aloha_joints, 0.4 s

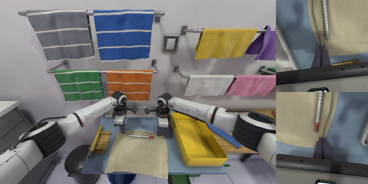R joints 76 19 -91 62 -99 78 -42, 567 -130 13, 1 0 -100, 100 -7 1, 2. L joints 69 9 -73 50 -115 86 -56, 587 94 13, 1 0 -100, -100 8 -1, 2. Torso joints 381. Base. Head 0 32. Camera 158 0 572, 85 0 -53, 0 -100 0
[1.200, 0.149, -1.273, 0.867, -2.005, 1.496, -0.974, 0.02, 1.327, 0.325, -1.590, 1.076, -1.733, 1.368, -0.726, 0.02, 0.381, 0.000, 0.000, 0.000, -0.001, 0.557]

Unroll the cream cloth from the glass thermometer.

[1.188, 0.198, -1.280, 0.978, -2.026, 1.490, -0.916, 0.01, 1.334, 0.357, -1.603, 1.162, -1.768, 1.353, -0.665, 0.00, 0.380, 0.000, 0.000, 0.000, -0.001, 0.557]
